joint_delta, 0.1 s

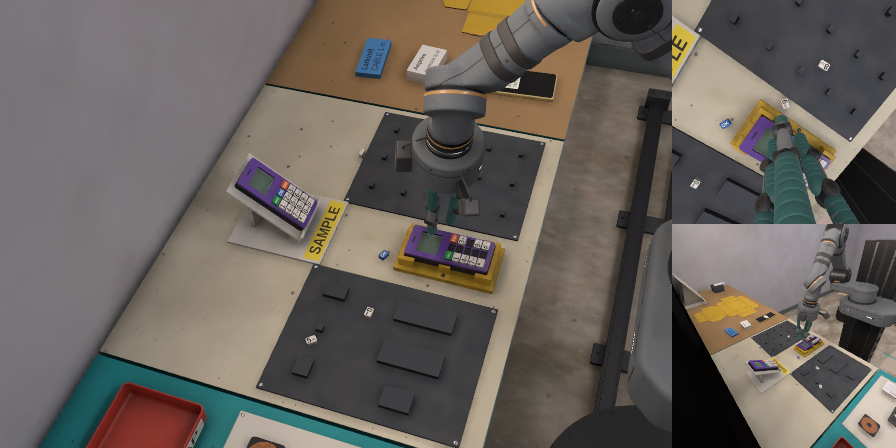R joints 85 -101 35 102 -26 48 25, 462 -91 846, 9 -14 -99, -21 -97 12, 25. Torso joints 689. Camera 265 735 1830, 27 -59 -76, -94 -34 -7

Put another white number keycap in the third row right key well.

R542497530449523516657500
